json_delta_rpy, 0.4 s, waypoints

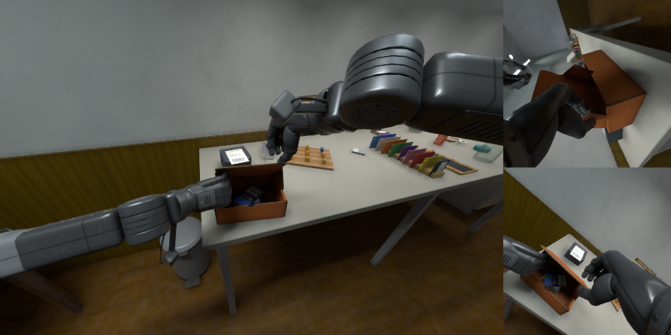R 510 -63 254, 22 12 -97, 89 37 25, 17, tips 15 31 124, 21 63 125, 4 63 125, -12 63 122, -28 65 109. L 554 90 112, 90 5 -42, -8 100 -4, 0, tips 16 -32 123, 21 -45 124, 4 -46 125, -12 -48 121, -28 -64 110. Base. Camera 180 -1 447, 82 -1 -57, -1 -100 0

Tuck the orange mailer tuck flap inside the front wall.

{"right": {"position": {"x": -4.0, "y": 53.3, "z": -15.1}, "rotation": {"roll": 7.8, "pitch": 9.4, "yaw": -9.8}, "thumb": {"thumb_x": -0.2, "thumb_y": -0.3, "thumb_z": 0.0}, "index": {"index_x": -0.7, "index_y": -0.5, "index_z": 0.0}, "middle": {"middle_x": 0.0, "middle_y": -0.7, "middle_z": 0.0}, "ring": {"ring_x": 0.0, "ring_y": 0.2, "ring_z": 0.1}, "little": {"little_x": 0.0, "little_y": 0.1, "little_z": 0.0}}, "left": {"position": {"x": 0.8, "y": 0.7, "z": -1.0}, "rotation": {"roll": -0.1, "pitch": 0.2, "yaw": 0.1}, "thumb": {"thumb_x": 5.8, "thumb_y": -16.5, "thumb_z": -5.9}, "index": {"index_x": -1.5, "index_y": 8.9, "index_z": -4.0}, "middle": {"middle_x": 0.4, "middle_y": 3.5, "middle_z": -1.8}, "ring": {"ring_x": 0.1, "ring_y": 1.0, "ring_z": 0.5}, "little": {"little_x": -0.6, "little_y": -0.5, "little_z": 0.0}}, "base": {"forward": 0.1, "left": -0.1, "turn_left": 0.0}}
